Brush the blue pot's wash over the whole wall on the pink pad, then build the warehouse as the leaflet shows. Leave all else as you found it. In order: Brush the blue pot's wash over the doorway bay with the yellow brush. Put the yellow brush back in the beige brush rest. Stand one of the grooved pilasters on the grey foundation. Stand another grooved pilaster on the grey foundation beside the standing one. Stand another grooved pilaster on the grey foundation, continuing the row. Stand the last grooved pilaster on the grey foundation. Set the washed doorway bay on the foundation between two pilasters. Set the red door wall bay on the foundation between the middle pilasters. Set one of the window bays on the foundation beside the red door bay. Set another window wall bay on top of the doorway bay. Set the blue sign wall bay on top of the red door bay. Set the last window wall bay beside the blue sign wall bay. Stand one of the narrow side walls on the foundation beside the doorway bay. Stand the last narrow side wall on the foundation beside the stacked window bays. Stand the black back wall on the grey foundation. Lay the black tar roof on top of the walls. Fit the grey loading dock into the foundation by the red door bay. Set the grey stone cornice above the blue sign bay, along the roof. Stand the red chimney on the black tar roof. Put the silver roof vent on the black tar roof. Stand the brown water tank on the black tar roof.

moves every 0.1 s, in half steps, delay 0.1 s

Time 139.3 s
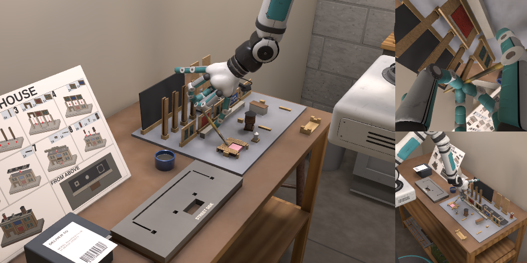C530 R498640542432572514462482409001t500492632i589471645m505507633r494506632l400467640e563499508

R483498510t501506496
R489494505
R501490498
R507490498
Rt501505495m496494495
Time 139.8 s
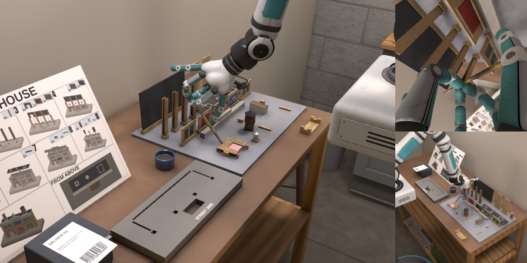C530 R496639542432572514462482409001t500492632i589471645m505507633r494506633l400467640e563498508

Rt501505495
Rt501505495
R500496497t501506496
R488486486t501506496
R472476474500498503500t501506495m495494494
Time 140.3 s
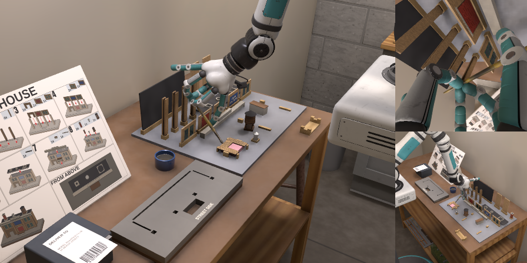C530 R495638541432572514462482409001t500492632i589471645m506507633r494506632l400467640e563497506

R452466460500496507500t501506495
R436462448500496510500t501506495
R425466443502494511500t501506495
R423474443501494513500t501506495
R423486446499494514500t501506495
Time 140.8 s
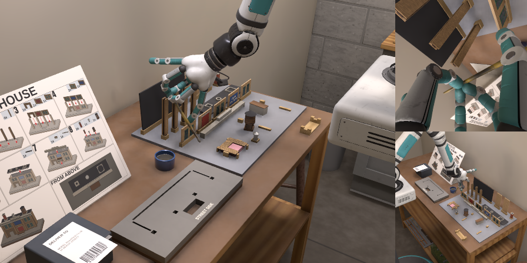C530 R476629528425566511468479408001t500492632i589471645m506507633r494506632l400467640e557495497

R426494448501494513500t501505495
R440502461501496508500t501505496
R460508473501498506500
R482504487t501506496m496495495
Rt501506496
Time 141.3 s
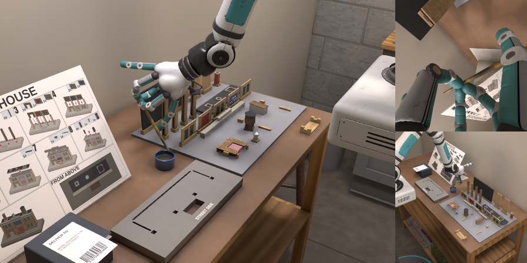C530 R462630519421560509472478407001t500491632i589471645m506507633r494506632l400467640e549500492

Rt501506496
R503498502t501506496
R502500501t501505496
R503508500t501505496
R506518499t501505496
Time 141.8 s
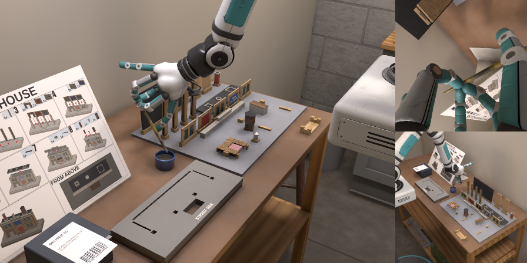C530 R462631519421560509472478407001t500492632i589471645m506507633r494506632l400467640e549500492

R504524501t501505496
R504528501t501505496
R503526500t501506496
R503522500t501506496
R502510501t501505496
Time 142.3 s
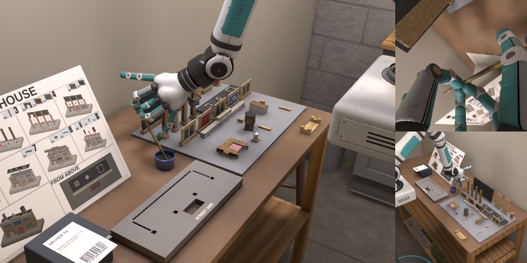C530 R462638519421560509472478407001t500492632i589471645m506507633r494506632l400467640e545506494

R504502501t501505496
Rt501505496
R504494501t501505496
R502480501t501505496
R502468501t501505496
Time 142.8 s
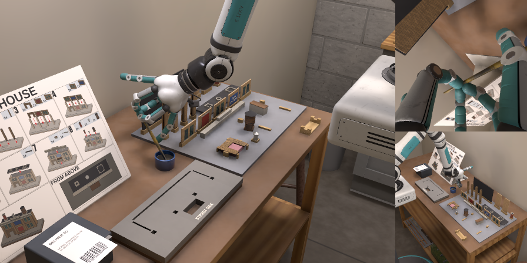C530 R462637519421560509472478407001t500492632i589471645m506507633r494506632l400467640e546505494

R503464500t501505496
R507462500t501505496
R526470505502500497500t501505496
R551480508504500491500t501505496
R575492510508502486500t501505496
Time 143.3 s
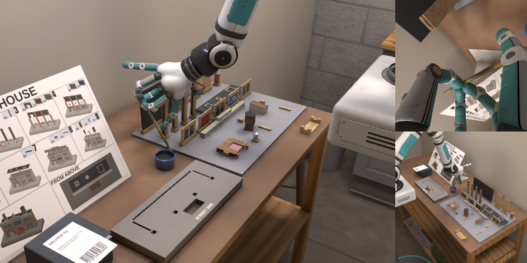C530 R467629519423563510471480406001t500492632i589471645m506507633r494506632l400467640e552497492

R589502513512502484500t501505496
R595510513512502484500t501505496
R594514514510502483500t501505496
R591518515509504484500t501505496
R587520514509502487500t501505496
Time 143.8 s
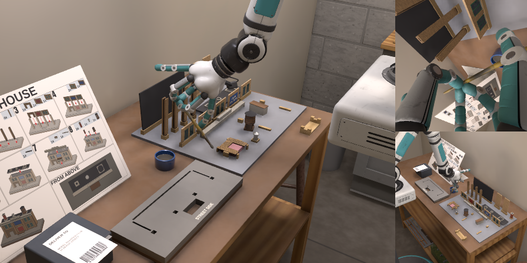C530 R490632523432571518468493406001t500492632i589471645m506507633r494506632l400467640e559491492

R567520510506502492500t501505496
R547514507t501505496
R525508503501500498500t501505496
Rt501505496
Rt501505496
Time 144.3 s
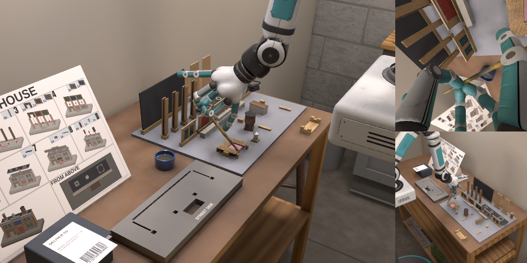C530 R503636525436574521467498406001t500492632i589471645m506507633r494506632l400467640e562491496

Rt501505496
R502500501t501505496
R497510508t501505496
R492520514t501505496
R493516512t501505496
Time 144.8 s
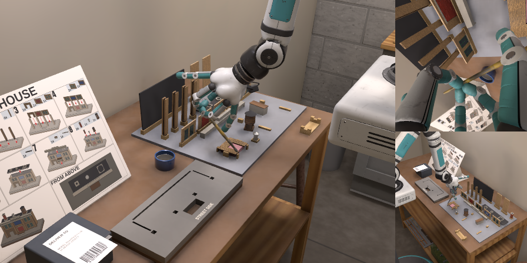C530 R502639526436574521467498406001t500492632i589471645m506507633r494506632l400467640e560493498

R498506506t501505496m495494495
R496498505t501505496m495495495
R494498505t501505496
R486498509t501505496
R478498513
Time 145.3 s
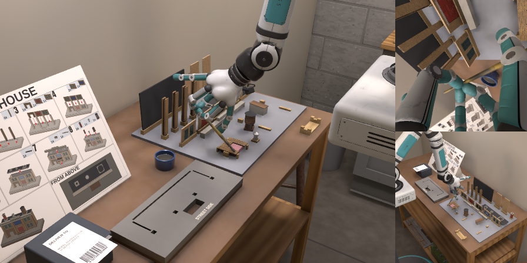C530 R499640528436574521467498406001t500492632i589471645m505507633r494506632l400467640e559495499

R475498517
R475498517
R475498517
R477498515500500500500t501505496m495494494
R485498511
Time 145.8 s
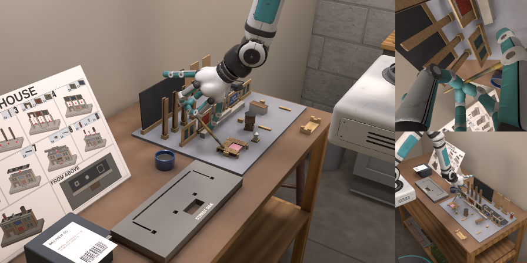C530 R492640533437574521467498406001t500492632i589471645m505507633r494506632l400467640e557496499

R492496507
R503492500
R511488495
R529488487t501505496m496494495
R548490478t501505496
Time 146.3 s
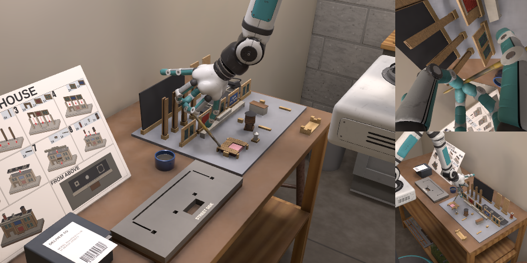C530 R492638533437574521467498406001t500492632i589471645m506507633r494506632l400467640e558496499

R555496473t501505496
R551504475t501505496
R528508488t501505496
R507510500t501505496
R496506505t501505496
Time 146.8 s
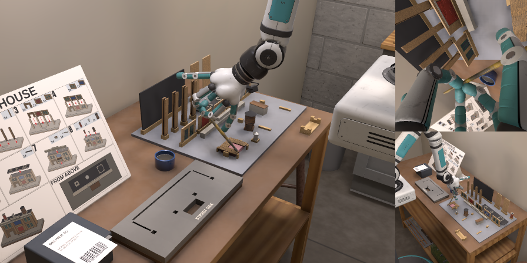C530 R502639528437574521467498406001t500492632i589471645m506507633r494506632l400467640e561494499

R498502503t501505496m495494494
R496498502t501505496
R494498505t501505496
R486498509t501505496
R479498515
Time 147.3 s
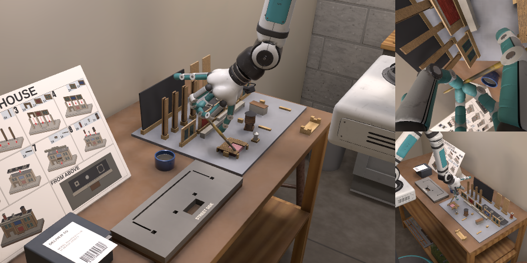C530 R500639529437574521466498406001t500492632i589471645m506507633r494506632l400467640e560494499

R475498517
R475500517
R475498517
R475498517
R485498511
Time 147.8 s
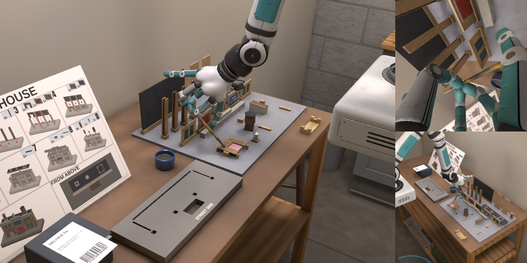C530 R492640534437574521466498406001t500492632i589471645m506507633r494506632l400467640e558497500

R494496505
R503492500
R507488498
R507490498t501505496m496494495
Rt501505496
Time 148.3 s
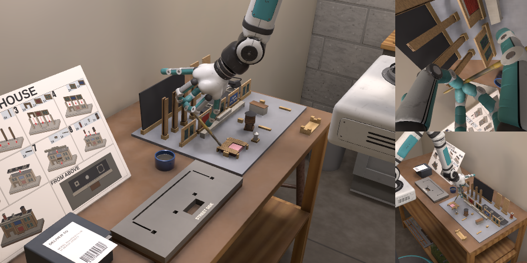C530 R492638534437574521467498406001t500492632i589471645m506507633r494506632l400467640e559496499

Rt501505496
R503500500t501505496
R505498496t501505496
R522496484t501505496
R540492470t501505496
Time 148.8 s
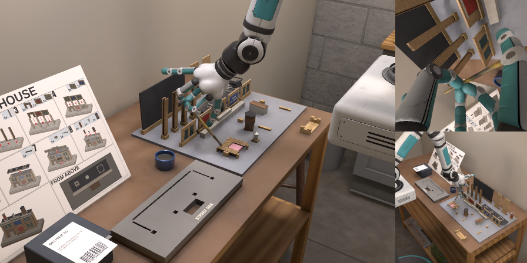C530 R493638533437574521466498406001t500491632i589471645m506507633r494506632l400467640e559495499

R548496461t501505496
R544502463t501505496
R523508479t501505496
R502510497t501505496
Rt501505496
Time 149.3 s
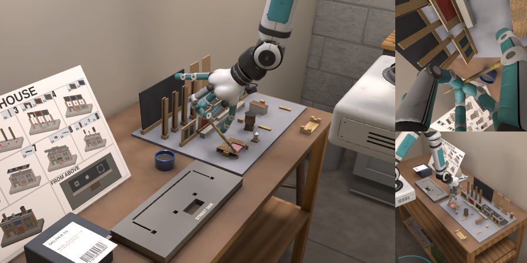C530 R501639526437574521466498406001t500491632i589471645m506507633r494506632l400467640e560494498

R498502503t501505496m494494494
R498498503t501505497
R494498505t501505497
R485498511t501505497
R478498516t501505496m496494495
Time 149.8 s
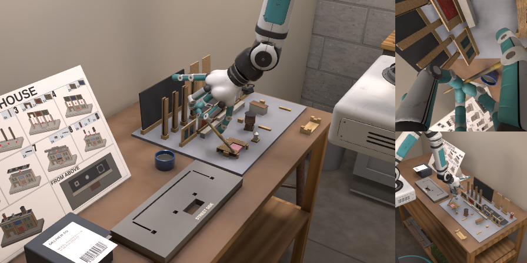C530 R498639527437574521466498406001t500492632i589471645m505507633r494506633l400467640e559494498

R475498517t501505496
R477500515t501505496m495495494
R475498517t501505497m495494494
R475498517t501505497
R485498511t501505497
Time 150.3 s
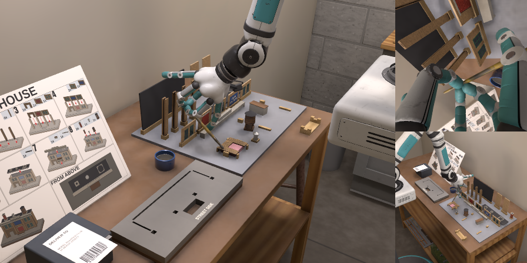C530 R491640532437574521467498406001t500492632i589471645m506507633r494506633l400467640e557496499

R494496505
R504492501
R512488497
R533488489t501505496m496494495
R551490485t501505496
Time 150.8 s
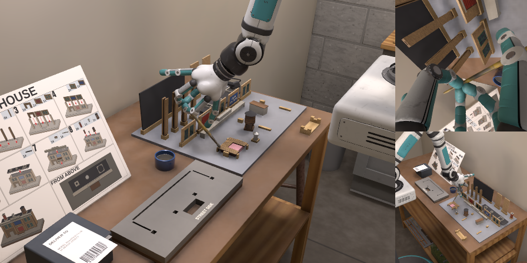C530 R493638531437574521467498406001t500492632i589471645m506507633r494506632l400467640e559495498

R560498482t501505496
R555504483
R530508492t501504497m494494494
R507508500t501504497
R498506503m496494495
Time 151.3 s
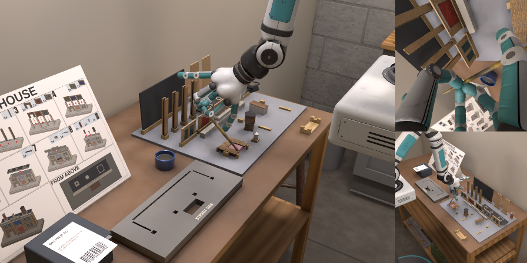C530 R503639528437574521467498406001t500492632i589471645m505507633r494506633l400467640e561494499

R496502502t501505497
R496500502t501505497m495494494
R494498505t501504497
R485498511t501504497
R478498516t501504497
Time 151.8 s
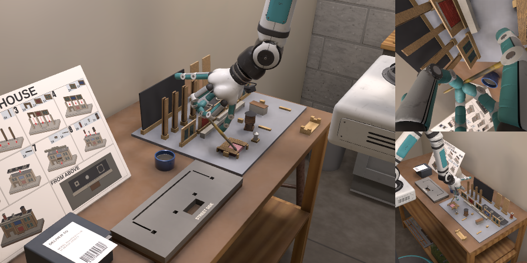C530 R500639530437574521467498406001t500492632i589471645m505507633r494506633l400467640e560494500

R475498517
R475498517
R475498517
R477498515t501504497
R485498511t501504497
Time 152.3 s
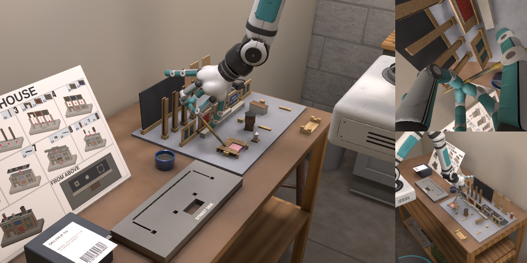C530 R493639535437574521467498406001t500492632i589471645m505507633r494506633l400467640e558496500

R494496505t501505497m496494495
R503492500t501505497
R507488498t501504497m494494494
R507492498t501505497m496494495
R506496499t501505496
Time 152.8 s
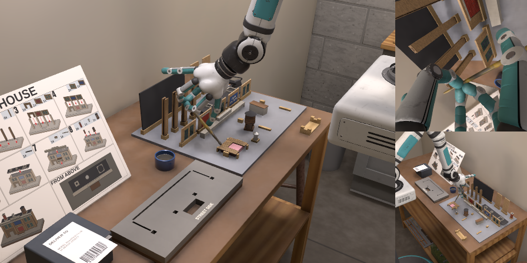C530 R492638535437574521467498406001t500492632i589471645m506507633r494506633l400467640e559496500

Rt501505496
Rt501505496
R505498496t501504497m494494493
R521494481t501504497
R537492463t501505497m496494495
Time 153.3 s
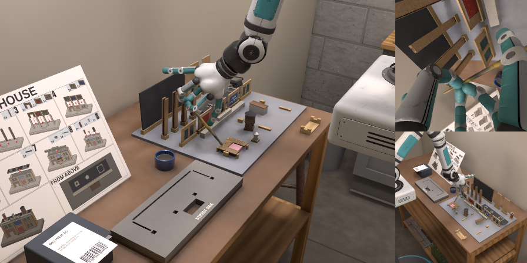C530 R494638533437574521467498406001t500491632i589471645m505507633r494506633l400467640e560495499

R545496456t501505497
R541502458t501505497
R522506477t501505496
R504508495t501505496
R498506503t501505496
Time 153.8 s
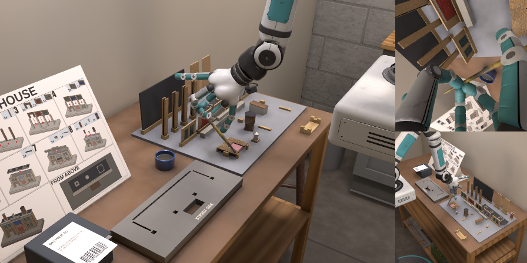C530 R501639525437574521466498406001t500492632i589471645m506507633r494506633l400467640e560493497

R498502503t501504497m494494493
R498498503t501504497
R498498503t501504497m494494494
R498498503t501505497m496494495
R498498503t501505497
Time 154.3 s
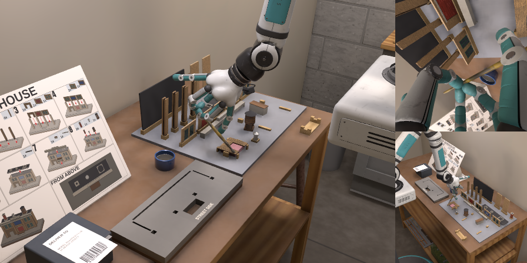C530 R500639526437574521467498406001t500492632i589471645m505507633r494506633l400467640e559494497

R502492501t501504497m494494494
R504488501t501504497
R498488513m496494494
R488492531
R480498540
